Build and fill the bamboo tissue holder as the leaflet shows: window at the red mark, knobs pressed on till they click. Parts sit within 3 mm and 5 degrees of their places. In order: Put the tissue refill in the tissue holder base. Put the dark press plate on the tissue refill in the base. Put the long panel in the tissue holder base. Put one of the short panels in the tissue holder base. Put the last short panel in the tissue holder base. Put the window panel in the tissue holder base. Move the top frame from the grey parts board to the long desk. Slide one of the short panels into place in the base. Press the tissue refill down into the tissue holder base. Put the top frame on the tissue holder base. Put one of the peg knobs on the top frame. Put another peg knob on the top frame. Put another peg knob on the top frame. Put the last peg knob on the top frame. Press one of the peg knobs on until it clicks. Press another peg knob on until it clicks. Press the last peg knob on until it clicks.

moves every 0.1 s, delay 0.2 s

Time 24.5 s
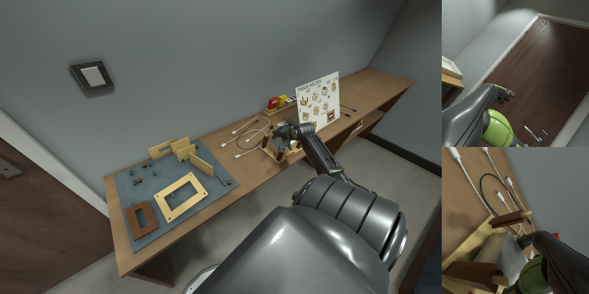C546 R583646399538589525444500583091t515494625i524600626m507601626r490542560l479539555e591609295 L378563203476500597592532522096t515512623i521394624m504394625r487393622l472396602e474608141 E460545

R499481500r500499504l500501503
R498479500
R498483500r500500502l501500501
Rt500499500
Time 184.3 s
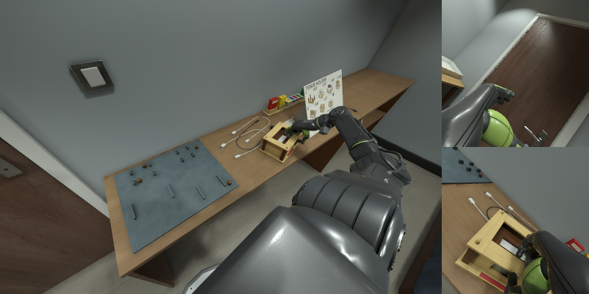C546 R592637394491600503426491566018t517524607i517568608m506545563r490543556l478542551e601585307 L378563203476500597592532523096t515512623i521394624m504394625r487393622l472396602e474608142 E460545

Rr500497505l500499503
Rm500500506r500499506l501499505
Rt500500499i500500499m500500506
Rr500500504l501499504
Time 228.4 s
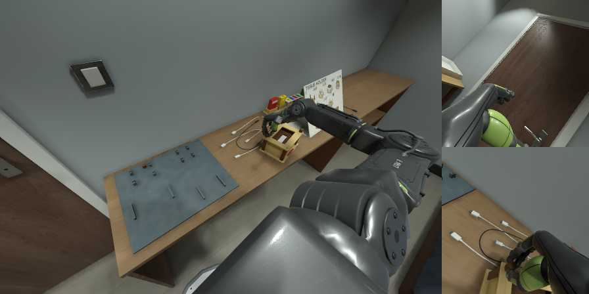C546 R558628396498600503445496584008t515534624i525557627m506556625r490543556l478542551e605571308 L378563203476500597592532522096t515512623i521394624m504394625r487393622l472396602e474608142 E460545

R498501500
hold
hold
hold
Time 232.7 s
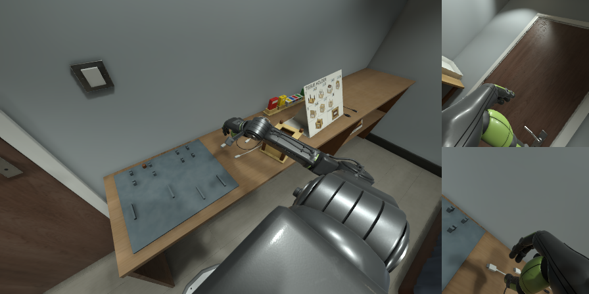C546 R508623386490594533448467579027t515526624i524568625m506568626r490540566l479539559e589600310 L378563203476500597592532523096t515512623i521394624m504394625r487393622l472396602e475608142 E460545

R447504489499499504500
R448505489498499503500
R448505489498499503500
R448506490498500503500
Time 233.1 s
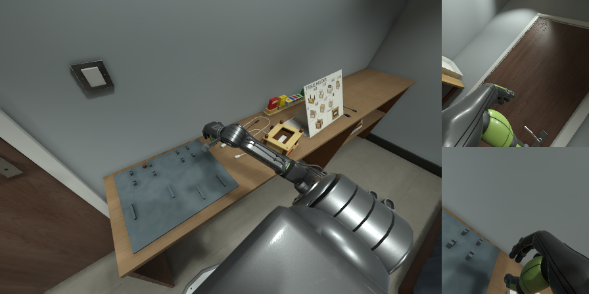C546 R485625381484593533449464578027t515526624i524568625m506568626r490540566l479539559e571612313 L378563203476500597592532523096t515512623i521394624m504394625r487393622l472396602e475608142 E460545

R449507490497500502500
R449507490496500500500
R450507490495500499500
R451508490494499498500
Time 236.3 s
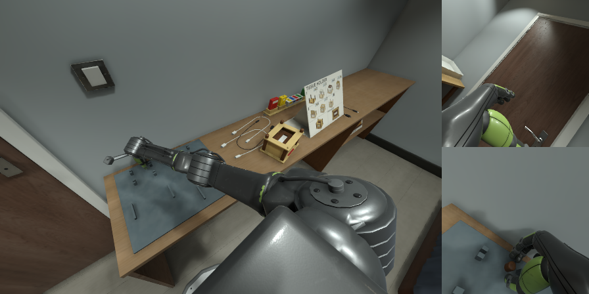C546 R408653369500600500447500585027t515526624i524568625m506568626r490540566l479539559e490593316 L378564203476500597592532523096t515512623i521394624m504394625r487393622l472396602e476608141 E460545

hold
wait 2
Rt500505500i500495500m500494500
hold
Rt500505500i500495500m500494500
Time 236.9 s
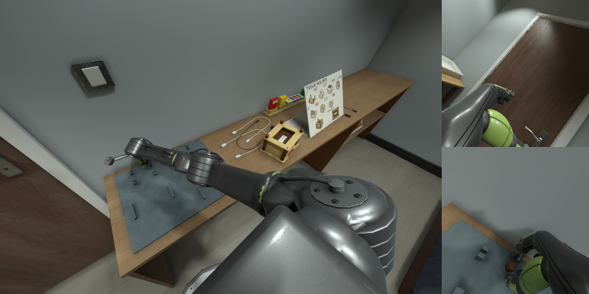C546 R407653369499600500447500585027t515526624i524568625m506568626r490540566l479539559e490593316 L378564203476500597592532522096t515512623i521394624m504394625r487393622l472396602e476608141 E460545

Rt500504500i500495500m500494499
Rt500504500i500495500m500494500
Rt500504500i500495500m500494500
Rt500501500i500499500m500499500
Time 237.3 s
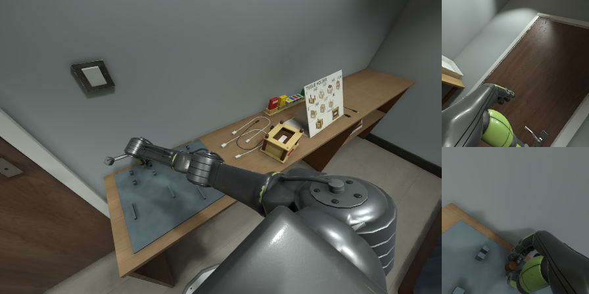C546 R407653369499600500447500585015t515531624i524562625m506561626r490540566l479539559e490593316 L378564203476500597592532522096t515512623i521394624m504394625r487393622l472396602e476608141 E460545

Rt501508498i499497499m500498498r500500499
Rt501515495i499494497m499495496r500500497l500500497
Rt502518494i498492497m499493496l501500497
Ri498491497r500500497
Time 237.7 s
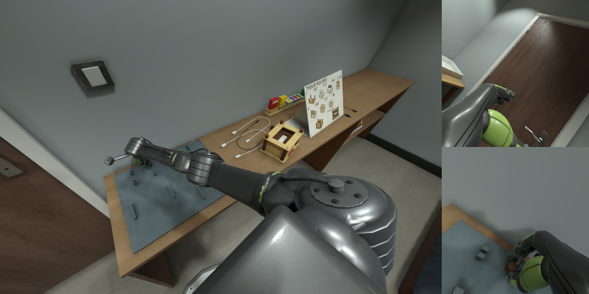C546 R407653369499600500447500585012t515532625i524560626m507558626r490540566l479539559e490593316 L378564203476500597592532522096t515512623i521394624m504394625r487393622l472396602e476608142 E460545

Ri498490497m500493498r500500497l501501498
R501496500l500500498
R501490500r500500497l500500498
R501484500m500494497r500500497l500500498
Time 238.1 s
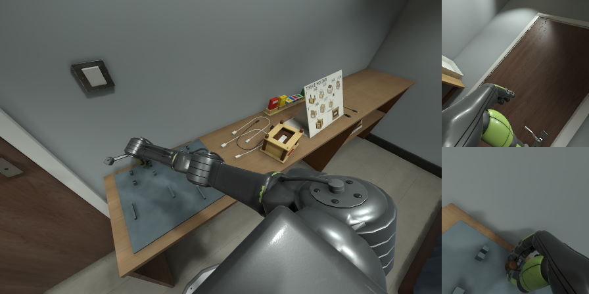C546 R407653369499600500447500585009t515535624i524560626m506557624r490540562l479540556e490593316 L378564203476500597592532522096t515512623i521394624m504394625r487393622l472396602e476608142 E460545

R501479500
R501482500i498490496r500501498l500501498
R501490500
R501497500
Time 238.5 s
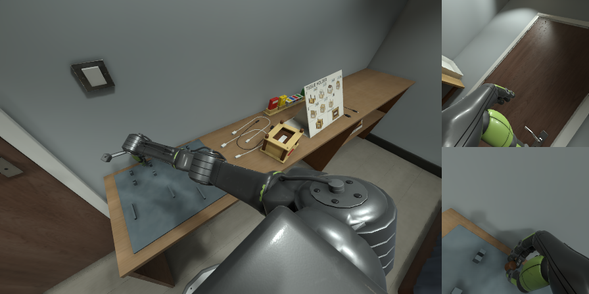C546 R407647369499600500447500585009t515534624i524560626m506556625r490540559l479540553e492593318 L378564203476500597592532522096t515512623i521394624m504394625r487393622l472396602e476608141 E460545

Rr499501499l500501499
hold
hold
Ri498490497r500501499e498504494
Re496508490
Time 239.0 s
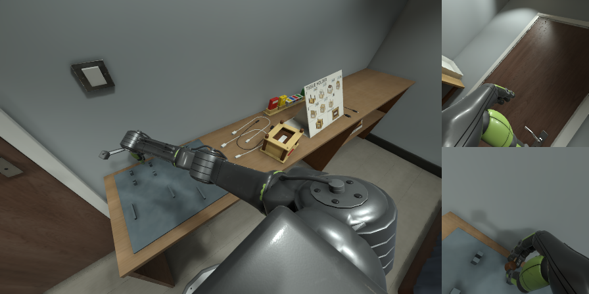C546 R407645369499600500447500585009t515534624i524559625m506556625r490541557l478542552e492593318 L378564203476500597592532522096t515512623i521394624m504394625r487393622l472396602e476608141 E460545

R500500499e496507489
Re496505490
Re496504490
hold
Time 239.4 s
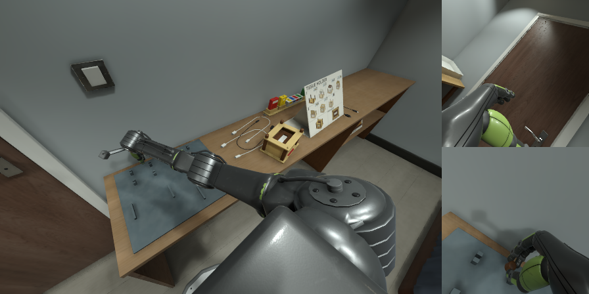C546 R407645369499600500447500585009t515534624i524559626m506556625r490542556l478542551e490595315 L378563203476500597592532523096t515512623i521394624m504394625r487393622l472396602e476608141 E460545

hold
hold
R509492501502500502500
R518486501505501505500e529524507
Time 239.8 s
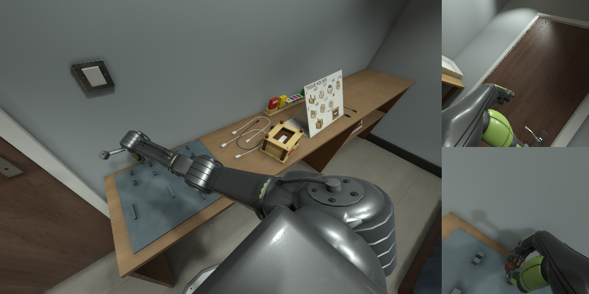C546 R407645369499600500447500585009t515534624i524559626m506556625r490542556l478542551e489596313 L378564203476500597592532522096t515512623i521394624m504394625r487393622l472396602e476608142 E460545

R530487501507502508500e544533507
R538489499509503510500e550538499
R546489500510504511500e553540492
R551488501510504512500
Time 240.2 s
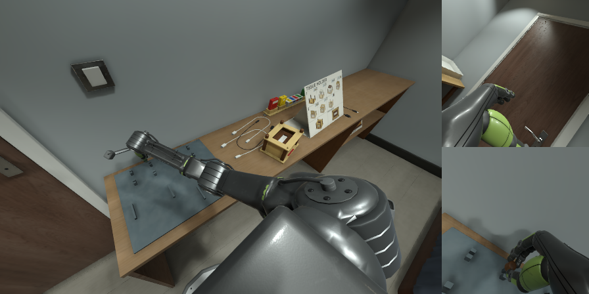C546 R414641369493599507448490585009t515534624i524559626m506556625r490542556l478542551e501605315 L379564203476500597592532522096t515512623i521394624m504394625r487393622l472396602e476608142 E460545

R554488501510504510500
R554487502508504507500
R553487503505505504500
R553487504503505501500
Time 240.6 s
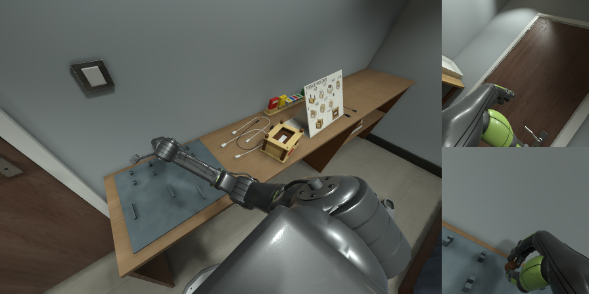C546 R434635369478595523457469585009t515534624i524559626m506556625r490542556l478542551e524620311 L378563203476500597592532522096t515512623i521394624m504394625r487393622l472396602e475608142 E460545

R553489504502505499500
R553490504501505498500i498489496m500495498r500501499
R553492504501505498500e542495498
R553493505501506498500e544493497
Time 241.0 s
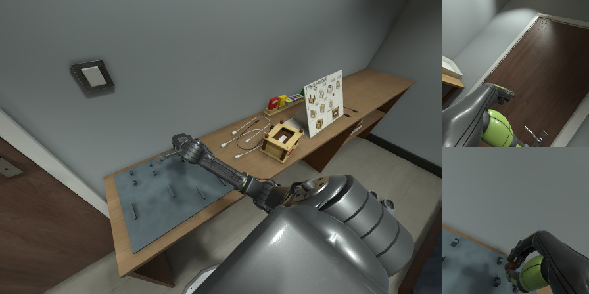C546 R457630370477592530463463585009t515534624i524559626m506556625r490542556l478542551e543623309 L378563203476500597592532522096t515512623i521394624m504394625r487393622l472396602e475608142 E460545

R553495505501506498500
R553495506501505497500
R553495507501505497500
R552495508501505497500
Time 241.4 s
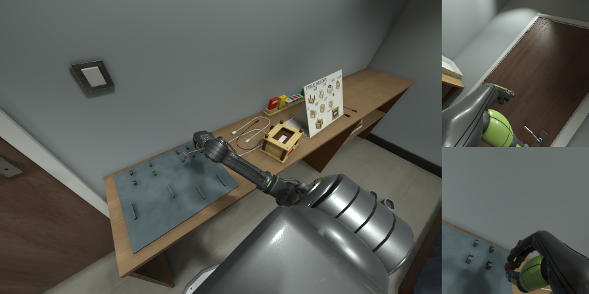C546 R479627372482592534469462587009t515534624i525559626m506556625r490543556l478542551e562621306 L378563203476500597592532522096t515512623i521394624m504394625r487393622l472396602e475608142 E460545

R552495510500505497500
R551495512500506497500
R551495512501506496500
R551495512501505496500
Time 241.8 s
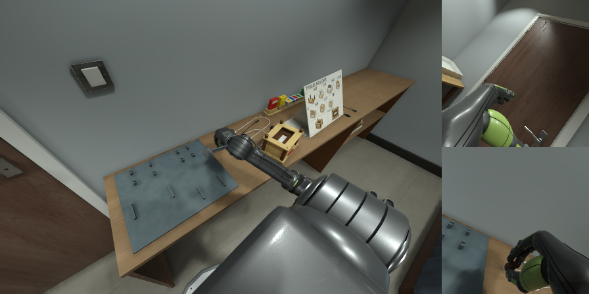C546 R502625375488593536474462589009t515534624i525559626m506556625r490543556l478542551e579614302 L378563203476499597592532522096t515512623i521394624m504394625r487393622l472396602e475608142 E460545

R551496510500505496500
R551497507500506496500e526483481
R552498504500506496500
R552499501499505497500
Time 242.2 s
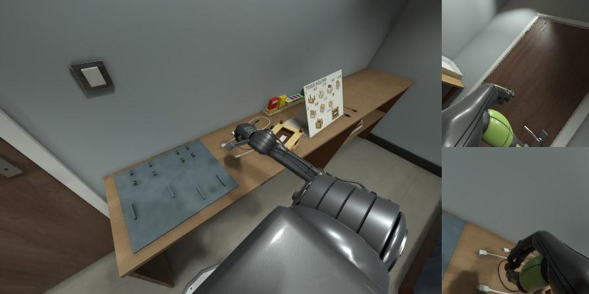C546 R525623380495593537479462590009t515534624i525559626m506556625r490543556l478542551e593607296 L378563203476499597592532522096t515512623i521394624m504394625r487393622l472396602e475608142 E460545

R551500499496505498500
R550499498493505498500
R550499499489505499500
R549499499486505501500
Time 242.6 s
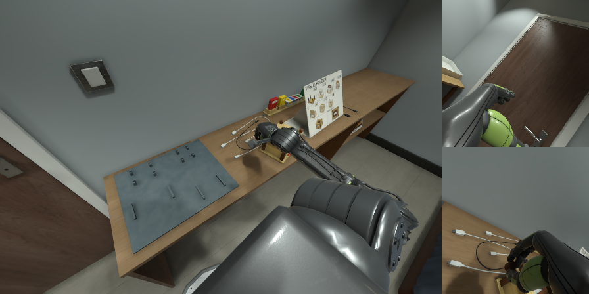C546 R548623380501594535485465593009t515534624i525559626m506556625r490543556l478542551e602601285 L378563203476499597592532523096t515512623i521394624m504394625r487393622l472396602e475609142 E460545

R548499500484504502500
R547499500482504502500
R535502500486503502500
R518507499492502501500
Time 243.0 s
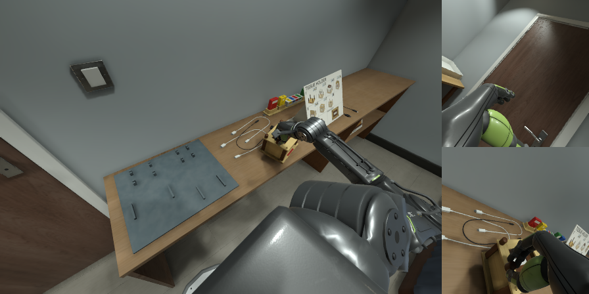C546 R569623379502599516491484598009t515534624i525559626m506556625r490543556l478542551e607593282 L378563203476499597592532522096t515512623i521394624m504394625r487393622l472396602e474608142 E460545

R506508499e502496500
hold
hold
hold
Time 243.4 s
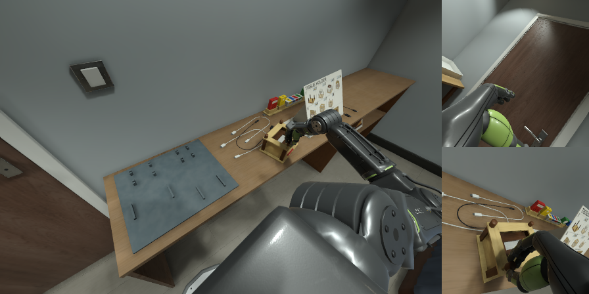C546 R580626378500600502495498600009t515534624i525559626m506556625r490543556l478542551e609589283 L378563203476500597592532522096t515512623i521394624m504394625r487393622l472396602e474608141 E460545

Ri497488495
hold
hold
R497499500
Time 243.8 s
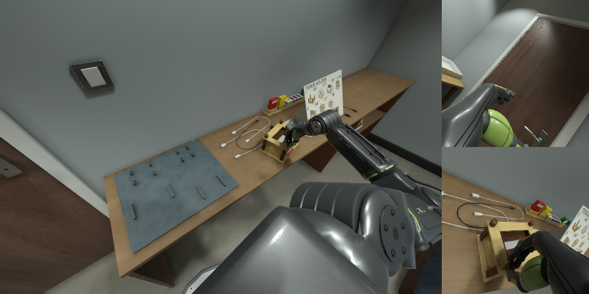C546 R580626378500600502495498600008t515534624i525559625m506556625r490543556l478542551e609588283 L378563203476500597592532522096t515512623i521394624m504394625r487393622l472396602e474608141 E460545

hold
R497499500499500500500
hold
hold
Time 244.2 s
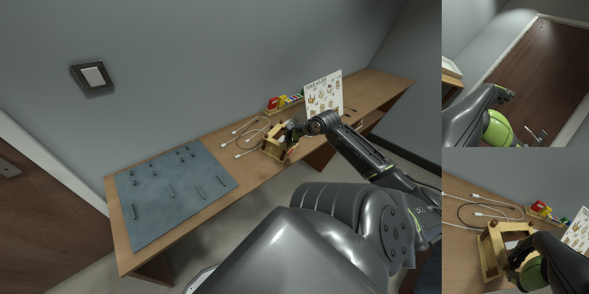C546 R579626378500600502495498600008t515534624i524559625m506556625r490543556l478542551e609588283 L378563203476500597592532522096t515512623i521394624m504394625r487393622l472396602e474608141 E460545

R499500501
R499501501t503517494i497489496m500496498
R499502501501500499500
R498503501
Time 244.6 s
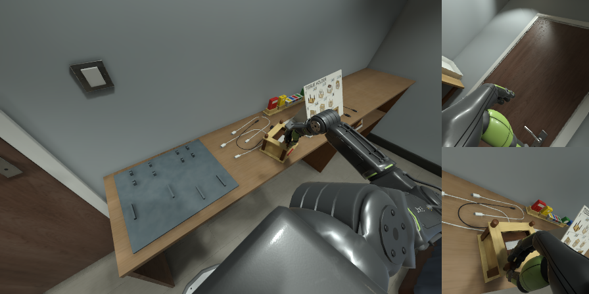C546 R579626378500600501495499600008t515534624i524559625m506556625r490543556l478542551e609588283 L378563203476500597592532522096t515512623i521394624m504394625r487393622l472396602e474608141 E460545

R498504500500501499500
R499505500
R499505500
R499504500
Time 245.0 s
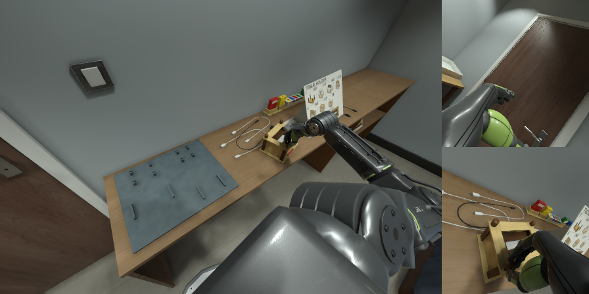C546 R579627378501600502495498600009t515534624i524559625m507557625r490543556l478542551e609589283 L378563203476500597592532522096t515512623i521394624m504394625r487393622l472396602e474608142 E460545

R499502500
hold
R498500501
hold
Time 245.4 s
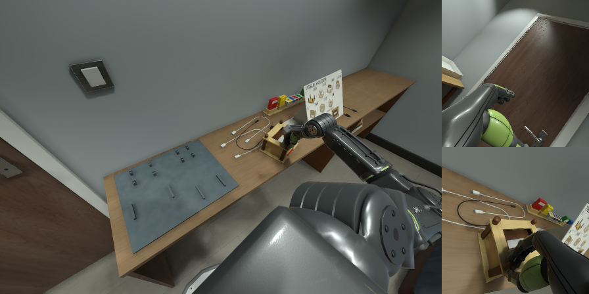C546 R579629378502600502496498600009t515534624i524559625m507557625r490543556l478542551e609589283 L378563203476500597592532522096t515512623i521394624m504394625r487393622l472396602e474608142 E460545

hold
Rt502513496i498491497m500497499
Rt501504499i499497499m500499500
R499499500t500499500i500501500m500501500
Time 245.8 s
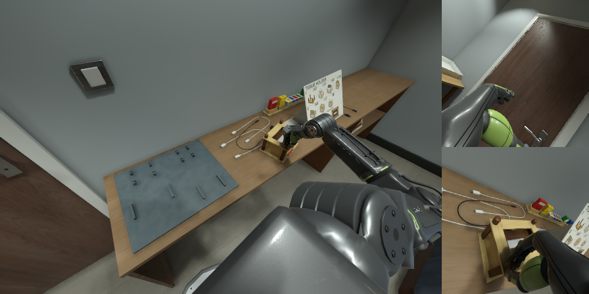C546 R579630378502600502496498600009t515534624i524559625m507557625r490543556l478542551e609589283 L378563203476500597592532523096t515512623i521394624m504394625r487393622l472396602e474608142 E460545

Rt500497500i500503500m500503500
Rt500496500i500505500m500505500
Rt500494500i500507500m500510500r500498504l501498502
Rt500496500i500504500m500507500l501497503
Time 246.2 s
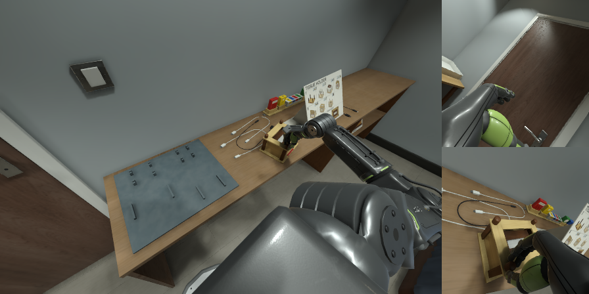C546 R579630378502600502495498600014t515531624i524562626m507559625r490543556l478542551e609589283 L378563203476500597592532522096t515512623i521394624m504394625r487393622l472396602e474608141 E460545

Rt500498500r500498507l500498506
R499497500
R499486500r500500504l500500503
R498477501r500500502l501500502
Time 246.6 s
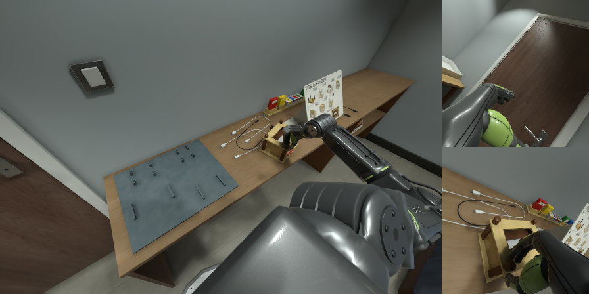C546 R579630378502600502496498600025t515527624i524567626m507567625r490540561l478539556e609589283 L378563203476500597592532522096t515512623i521394624m504394625r487393622l472396602e474608141 E460545

R498482500r500500502
Rr500500502l500500502
R499499500l500500501
hold
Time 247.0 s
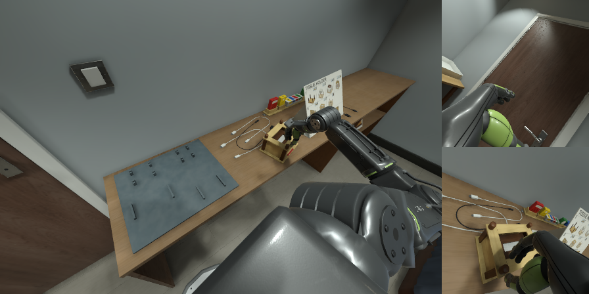C546 R579623378502600502495498600025t515527624i524567626m507567625r490540565l479539559e609588284 L378563203476500597592532522096t515512623i521394624m504394625r487393622l472396602e474608142 E460545

Rt500501500
Rt515506500i501510501m500505502r500500501
Rt539523492i502533499m500522505r500498515l500499504
Rt549542477i503558486m499554499r496523547l497508529
Rt536555462i502559475m498575479r492574548l487542544
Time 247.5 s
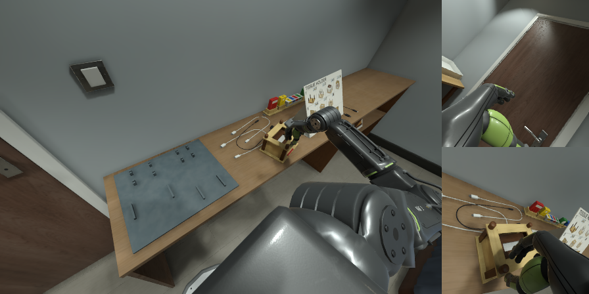C546 R579623378502600502496498600025t518528625i524568626m507568626r490540566l479539559e609588284 L378563203476500597592532522096t515512623i521394624m504394625r487393622l472396602e474608141 E460545

Rt503557456i500540476m498560473r492604513l478576525
Rt489538470i500520483r496581485l482570500
Rt490518485i499505496m499506495r501527486l492536488
Rt496502499i496491509m499491508r501502498l499509493
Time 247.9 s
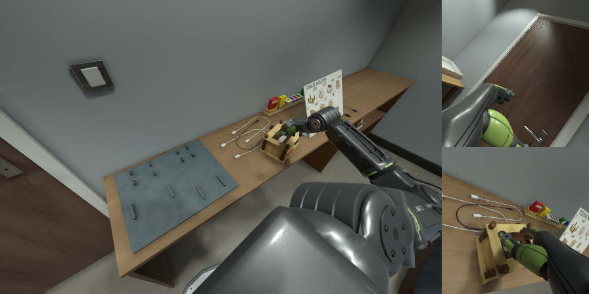C546 R579623378502600502496498600039t570585589i527634606m505643612r483608620l465577605e609588284 L378563203476500597592532522096t515512623i521394624m504394625r487393622l472396602e474608141 E460545

Rt498486509i491460526m499452522r501475514l500496503
Rt490471514i492429526m500410502r503433511l507465512
Rt478459509i496421513m502409463r506408478l517431494
Rt468456498i499449501m502444453r506430453l518434468
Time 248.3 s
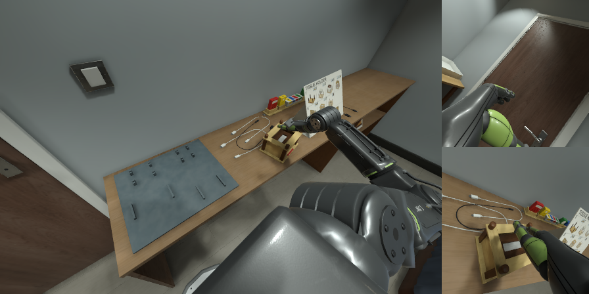C546 R579623378502600502495498600017t557599579i522627612m504634618r483633608l458614593e609588284 L378563203476500597592532522096t515512623i521394624m504394625r487393622l472396602e474608141 E460545

Rt476469495i499478497r503470453l506461459
Rt487484495i500494498l505490474
Rt494496495i500497499m500499494r500500492l503499492
R499499500501500500500t497498497i501496499m500500495l501500495
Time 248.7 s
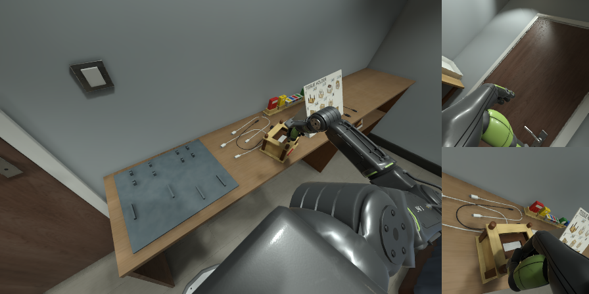C546 R579623378502600502495498600000t528550586i517553626m506544581r490540574l475539571e609588284 L378563203476500597592532522096t515512623i521394624m504394625r487393622l472396602e474608142 E460545

R499499499507501502500t497499498i500499500
R500499498512501504500t499499498i500499500
R500499497514502505500t499500499
R500500497515502505500
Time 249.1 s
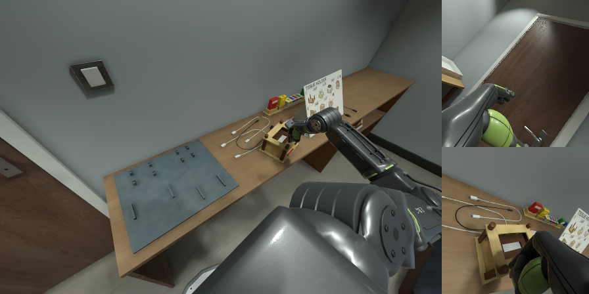C546 R579623378500600506496494600000t522544582i517548625m506543575r490540567l477538560e609590282 L378563203476500597592532522096t515512623i521394624m504394625r487393622l472396602e474608141 E460545

R499503497515502505500
R499506498513502505500
R499504499507501503500
hold
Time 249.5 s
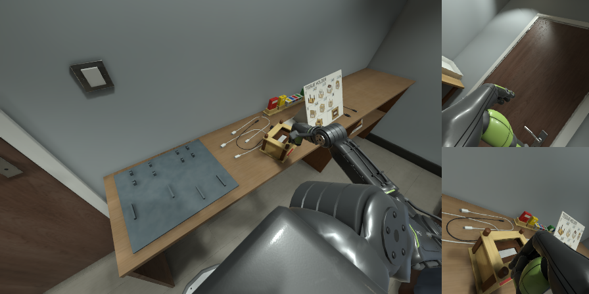C546 R579623378493596528500472596000t521544581i517548625m506543575r490540567l477538560e605599270 L378563203476499597592532523096t515512623i521394624m504394625r487393622l472396602e474608142 E460545

hold
R499500500500500500500
hold
hold
R500501500
